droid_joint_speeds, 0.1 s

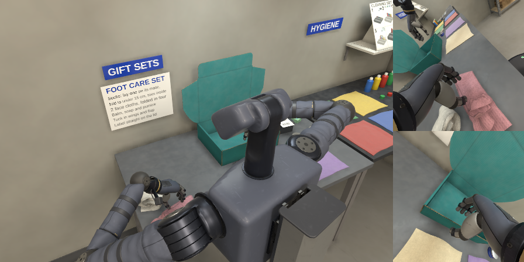R joints 105 85 -113 121 -124 60 -121, 484 -398 987, 0 0 -100, 98 -22 0, 46, tips 15 16 124, 21 78 126, 4 78 125, -13 78 122, -27 80 109. L joints 42 41 -57 113 82 -66 -39, 404 58 895, 0 -8 -100, 7 99 -8, 45, tips 14 -17 125, 21 -77 125, 4 -77 126, -13 -77 121, -28 -79 109. Torso joints 721. Base. Camera -282 430 1809, 66 -48 -58, -61 -79 -3

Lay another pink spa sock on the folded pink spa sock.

[0.00, 0.00, 0.00, 0.00, 0.00, 0.00, 0.00, 0.52, 0.000, 0.000, 0.000, 0.000, 0.000, 0.000, 0.000, 0.000, 0.000, 0.000, 0.000, 0.000, 0.000, 0.000, 0.000, 0.28, -0.45, -0.25, -0.14, -0.30, -0.32, 0.31, 0.53, 0.000, 0.000, 0.000, 0.000, 0.000, 0.000, 0.000, 0.000, 0.000, 0.000, 0.000, 0.000, 0.000, 0.000, 0.000, 0.000, 0.000, 0.000, 0.00]
